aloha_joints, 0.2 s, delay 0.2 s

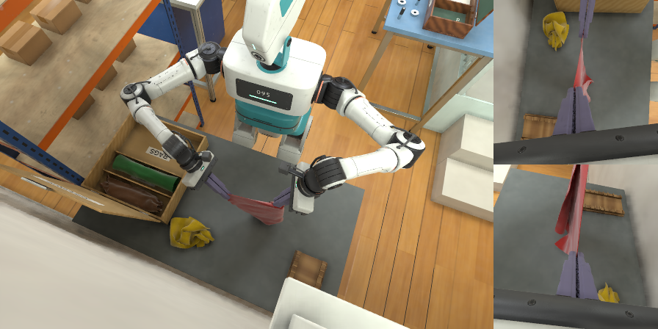R joints 85 41 -75 103 -79 63 -25, 486 -14 1006, 13 64 -76, 99 -11 8, 2. L joints 114 46 -84 90 -64 92 -29, 486 168 1128, 11 -35 -93, -98 -20 -4, 2. Torso joints 328. Base. Camera 752 183 1983, -37 -16 -91, -35 94 -2
[1.988, 0.806, -1.469, 1.569, -1.110, 1.613, -0.507, 0.01, 1.488, 0.709, -1.308, 1.803, -1.378, 1.105, -0.438, 0.01, 0.328, 0.000, 0.000, 0.000]

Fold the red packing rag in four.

[1.947, 0.838, -1.458, 1.605, -1.131, 1.561, -0.586, 0.00, 1.648, 0.657, -1.325, 1.764, -1.381, 1.312, -0.367, 0.00, 0.328, 0.000, 0.000, 0.000]
